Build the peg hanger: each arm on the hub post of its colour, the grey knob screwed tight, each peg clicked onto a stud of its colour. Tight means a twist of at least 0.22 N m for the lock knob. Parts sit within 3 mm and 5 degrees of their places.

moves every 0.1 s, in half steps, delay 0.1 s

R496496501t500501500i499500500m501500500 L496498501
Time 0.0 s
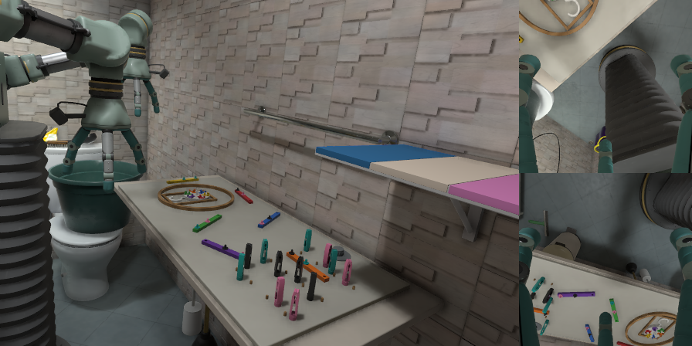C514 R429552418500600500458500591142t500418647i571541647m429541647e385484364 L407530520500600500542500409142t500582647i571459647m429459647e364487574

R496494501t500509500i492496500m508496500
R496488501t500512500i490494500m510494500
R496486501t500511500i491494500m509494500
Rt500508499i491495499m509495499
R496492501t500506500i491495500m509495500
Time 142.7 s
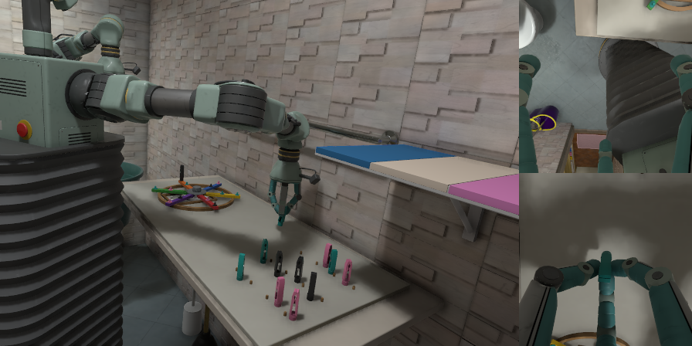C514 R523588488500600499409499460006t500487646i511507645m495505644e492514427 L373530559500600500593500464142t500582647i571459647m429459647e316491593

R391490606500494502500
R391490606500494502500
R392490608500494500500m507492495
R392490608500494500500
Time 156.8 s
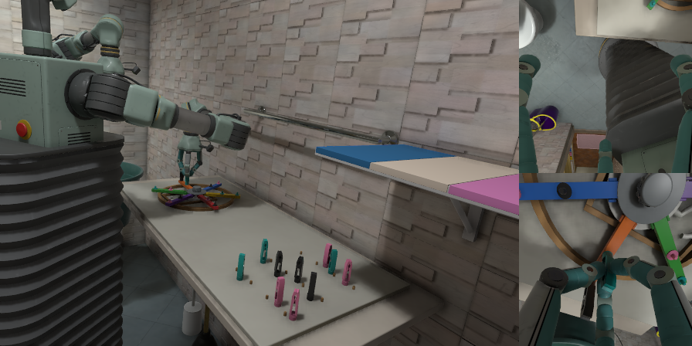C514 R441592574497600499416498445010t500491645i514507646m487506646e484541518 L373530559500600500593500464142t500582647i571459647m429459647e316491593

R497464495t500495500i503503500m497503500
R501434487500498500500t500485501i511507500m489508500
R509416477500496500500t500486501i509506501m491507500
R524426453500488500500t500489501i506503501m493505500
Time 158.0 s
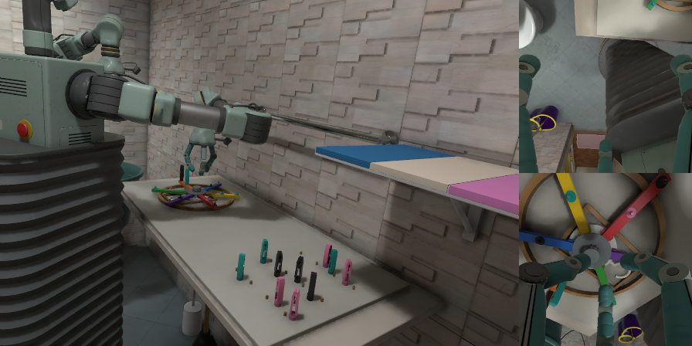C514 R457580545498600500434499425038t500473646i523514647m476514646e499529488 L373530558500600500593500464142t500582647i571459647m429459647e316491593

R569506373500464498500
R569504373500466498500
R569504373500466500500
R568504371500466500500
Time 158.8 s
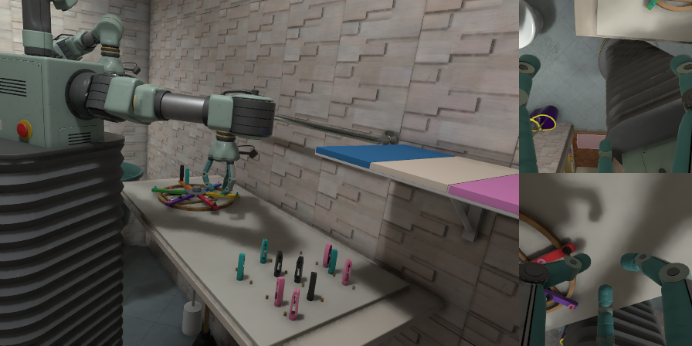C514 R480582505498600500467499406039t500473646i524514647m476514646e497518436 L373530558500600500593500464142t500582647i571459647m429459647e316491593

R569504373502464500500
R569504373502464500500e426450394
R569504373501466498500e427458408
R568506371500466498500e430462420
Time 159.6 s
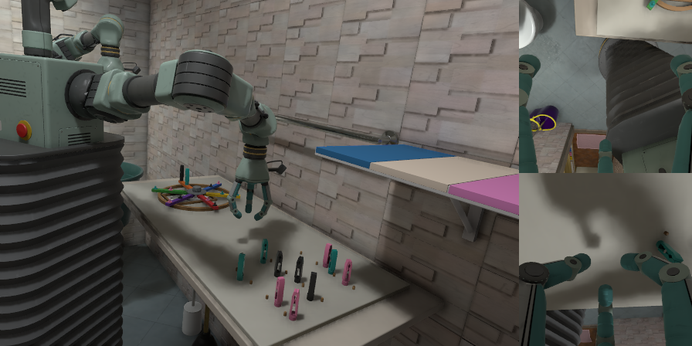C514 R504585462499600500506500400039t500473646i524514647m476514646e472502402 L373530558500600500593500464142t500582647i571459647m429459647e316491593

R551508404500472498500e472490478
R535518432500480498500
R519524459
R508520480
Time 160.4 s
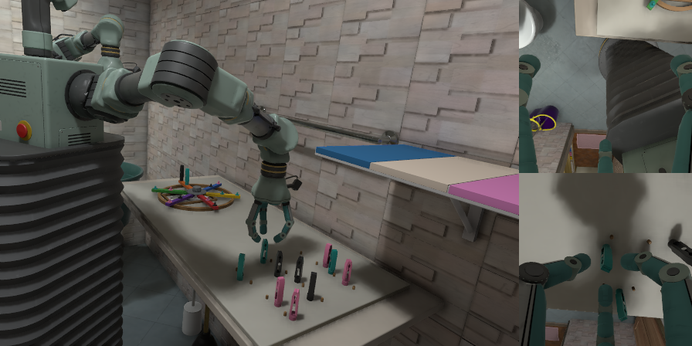C514 R514589446500600500522500402039t500473646i524514647m476514646e469501399 L373530559500600500593500464142t500582647i571459647m429459647e316491593

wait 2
R496522499t500504500i496497500m504498500
R496542499500498500500
R496546499t500504500i496497500
R498532499t500504500i496497500m504498500
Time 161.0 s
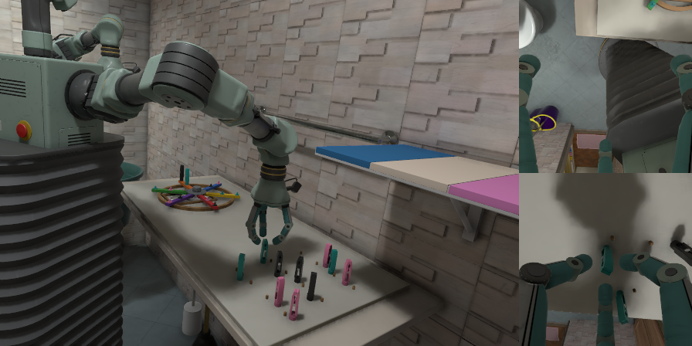C514 R513593446500600500522500402032t500476646i521512647m479512646e470503400 L373530559500600500593500464142t500582647i571459647m429459647e316491593

Rt500504500i496498500m504498500
Rt500504500i495498500
Rt500504500i495498500m504498500
R498494499t500504500i495497500m504498500
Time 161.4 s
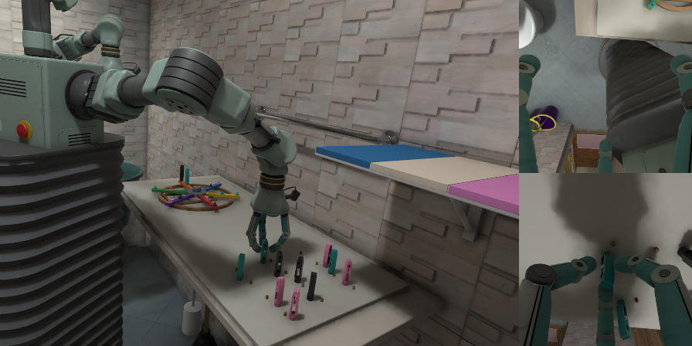C514 R513596446500600500523500403024t500480646i517510647m482510646e471504401 L373530558500600500593500464142t500582647i571459647m429459647e316491593

R498476500t500504500i495497500m504498500
R495458505t500504500i495497500m504497500e493490496
R488450526t500504500i499500499m499500500
R477456551t500504500i500500499m499500500
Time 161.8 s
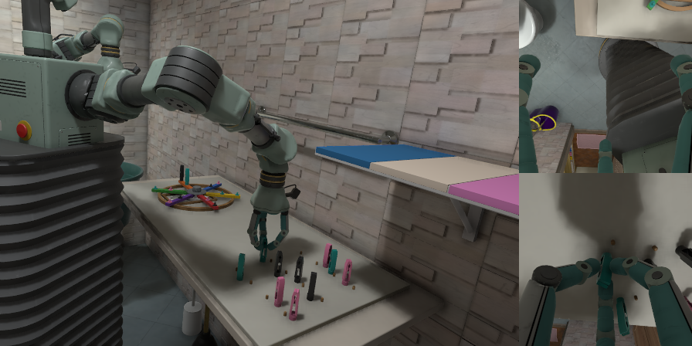C514 R513594446500600500523500403014t500485646i512507647m485508647e470503400 L373530559500600500593500464142t500582647i571459647m429459647e316491593

R464470582500502500500t500502499i494497497m505498498
R452482608500504500500t500506496i486492493m514492493
R442488627t500511494i480489489m521488488
R435490635500504500500t500512493i482491489m520490488e564530563
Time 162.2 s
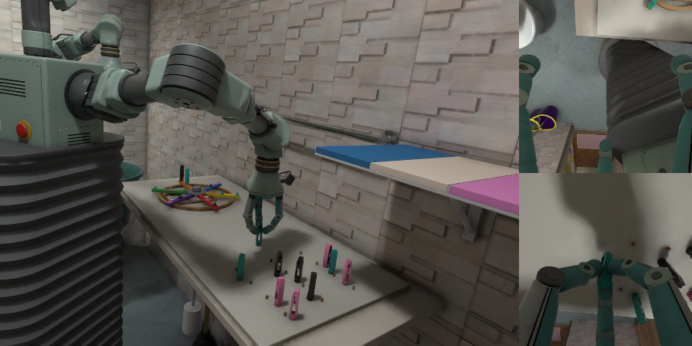C514 R509589457500600500522500402011t500488646i511506646m485508647e473502403 L373530558500600500593500464142t500582647i571459647m429459647e316491593

R429490636500504500500e568540572
R425490635500504500500i482492489m520491488
R422488631500504498500m521491488
R418490630498506499500i481492489
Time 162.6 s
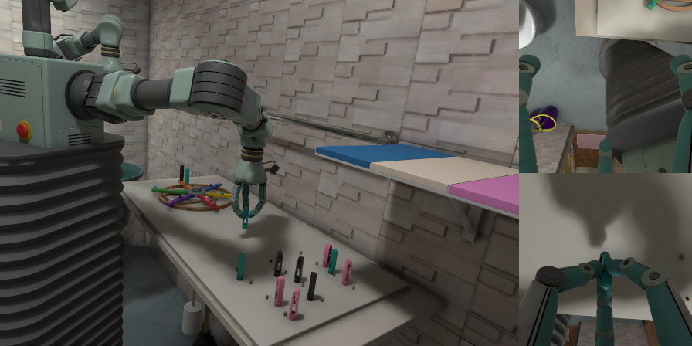C514 R499588478500600499520499402009t500489645i510505646m486507646e483507413 L373530559500600500593500464142t500582647i571459647m429459647e316491593

R413490627t500512494i480492488m522490487
R409490626500506500500
R406490623i480491487
R401490620500504500500
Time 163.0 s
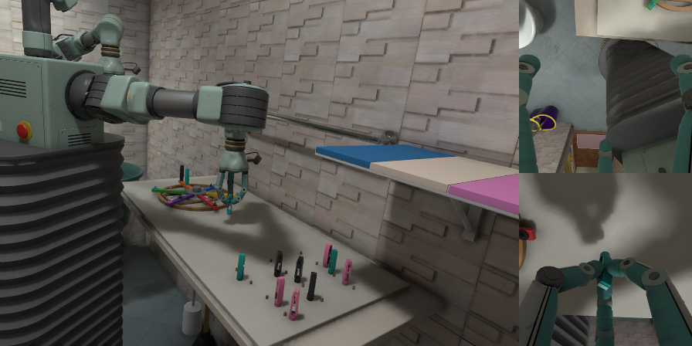C514 R484586502500600498517498401009t500489645i510505646m486507646e497518437 L373530559500600500593500464142t500582647i571459647m429459647e316491593

R396490615500504500500e536562668
R390490610500506500500e522554678
R387490605500506500500
R382490602i479492487m523490486
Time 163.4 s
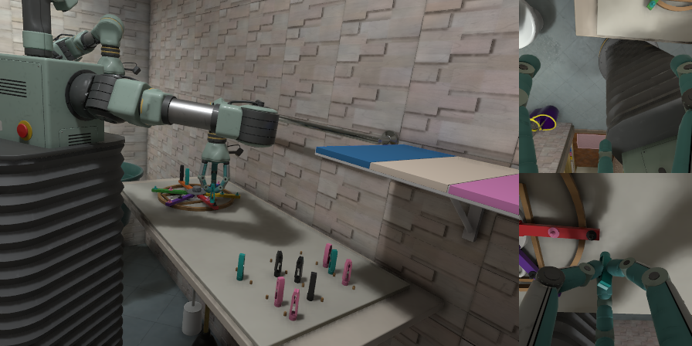C514 R468585520500600498514498401009t500489645i510505646m486507646e502528464 L373530559500600500593500464142t500582647i571459647m429459647e316491593

R378490595500504500500
R373490590500504500500
R370490584500504500500m522490487
R365490579498504500500
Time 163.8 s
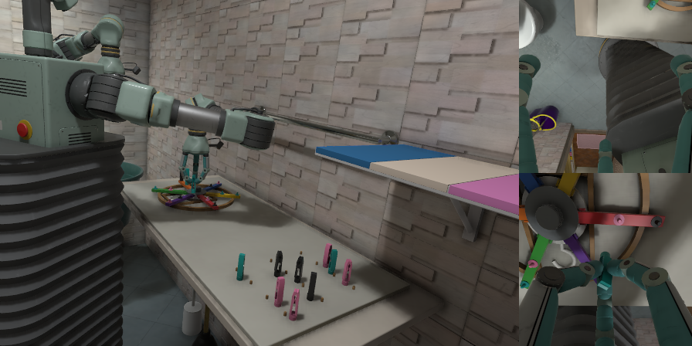C514 R451584534500600498512498401009t500489645i510505646m486507646e499532485 L373530559500600500593500464142t500582647i571459647m429459647e316491593

R363490572498504500500
R363490563500504500500
R376492550500504500500
R396496539
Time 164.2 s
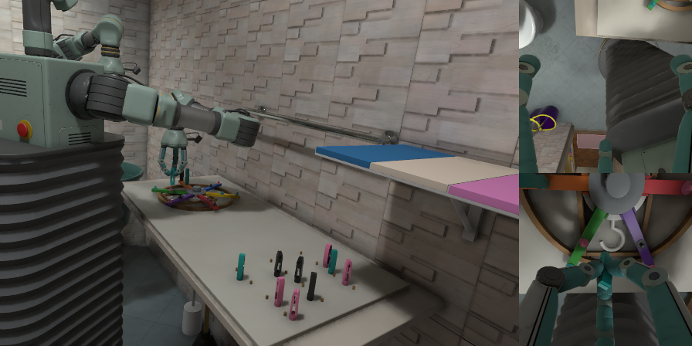C514 R430583546500600497509497401009t500489645i510505646m486507646e489536512 L373530559500600500593500464142t500582647i571459647m429459647e316491593

R429510523t499512494i478493487
R458522512500502500500
R480522503
hold
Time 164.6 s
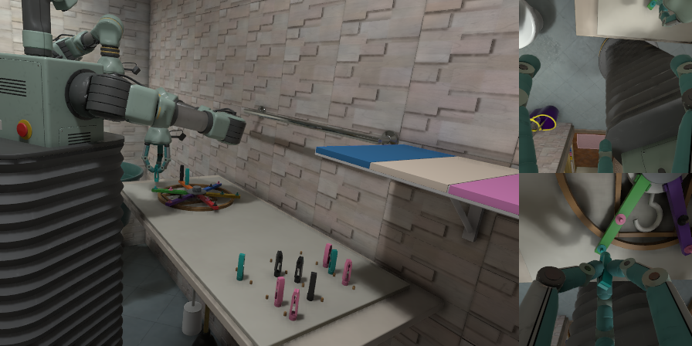C514 R416585552500600496508496400009t500489645i509506646m486507647e478539526 L373530559500600500593500464142t500582647i571459647m429459647e316491593

hold
hold
Rt499511494m523491487
hold
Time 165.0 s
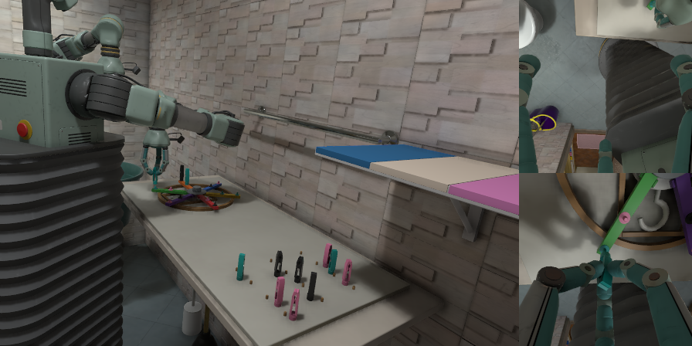C514 R416586552500600496508496400009t500489645i509506646m485507647e478540526 L373530559500600500593500464142t500582647i571459647m429459647e316491593

R500500498502492501500
R503502497506476507500
R505504497508470508500t499510494m524491486
R503504497t499510494
R501506498503488503500t499510494
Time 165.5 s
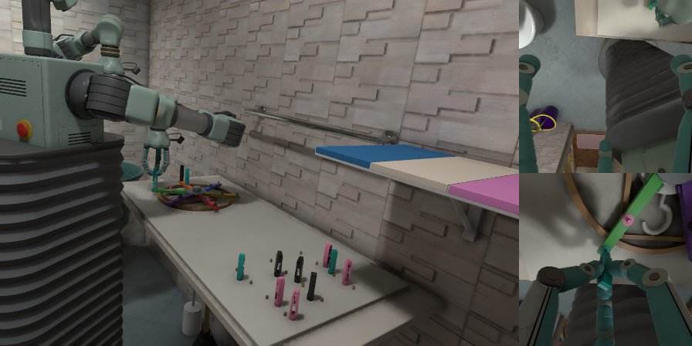C514 R416587552497600499518500402009t500489645i509506646m485507647e480540523 L373530559500600500593500464142t500582647i571459647m429459647e316491593

R498510500t499510495
R498514500t499510495
R498516500t499510495
R500518498t499510495
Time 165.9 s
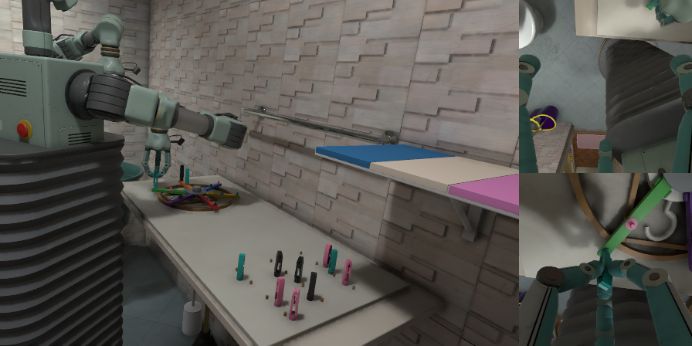C514 R417589552496600499522500402009t500489645i509506646m486507647e481541522 L373530559500600500593500464142t500582647i571459647m429459647e316491593

R500524498t499510495m524492486
R500526498t499510495i479492487
Rt498510495
R500516498t498510495
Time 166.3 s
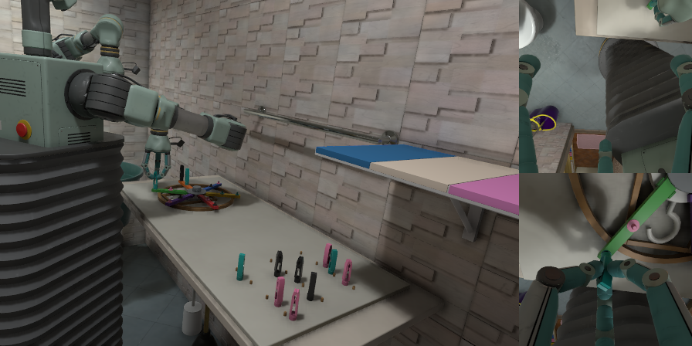C514 R416591552496600500522501402009t500489645i509506646m486507646e480542522 L373530558500600500593500464142t500582647i571459647m429459647e316491593

Rt500512493i481488487m522489487
hold
hold
hold
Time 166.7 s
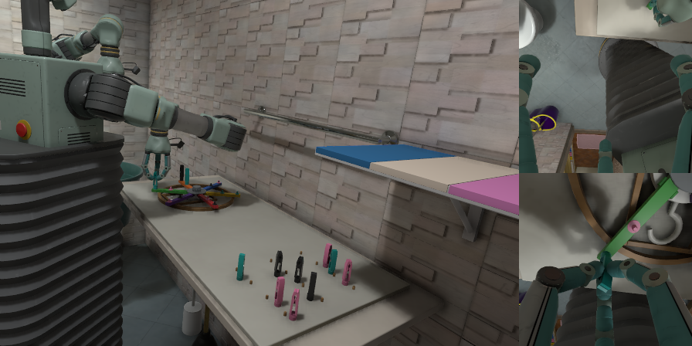C514 R416591552496600500522501402009t500490645i509505645m485506646e481543522 L373530558500600500593500464142t500582647i571459647m429459647e316491593

R500512498t500511494i483490489m520491489
R500510498t500505498i492495496m510496496
R500508498t500499500i500500501m500500501
R500504498t500498500i501501500m499501500
R500490498t500497500i502501500m498501500e497500503
R501466498t500496500i503502499m498502499e497486507
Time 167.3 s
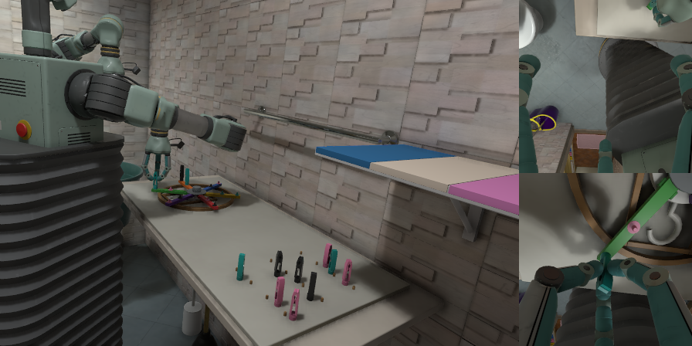C514 R417592552496600500522500402012t500488645i510506646m483507647e480543522 L373530559500600500593500464142t500582647i571459647m429459647e316491593

R513446493501504498500t500490501i511507500m493506500
R529440485500510498500t500488501i512507500m491508499
R560454474500520498500t500490501i510506501m494506500
R588474463500530500500m499502500
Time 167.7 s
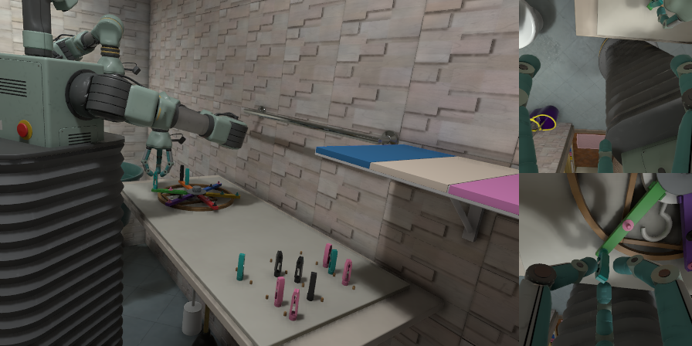C514 R418586551497600500520500402029t500479645i518510646m477512646e482540522 L373530559500600500593500464142t500582647i571459647m429459647e316491593

R611490449500538500500t500498501
R625498438498544500500t500499501
R627500429498546499500
R626500425498548499500
